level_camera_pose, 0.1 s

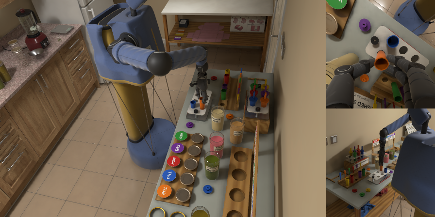R 126 1245 1414, -1 100 0, -21 0 98, 27, tips 0 -25 176, 15 24 178, -15 24 178. Base. Camera 1397, -8 68 73, 99 11 0
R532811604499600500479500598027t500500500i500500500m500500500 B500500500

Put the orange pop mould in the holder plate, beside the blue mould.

R531815604499600500479500598013t500512496i500490497m500489497
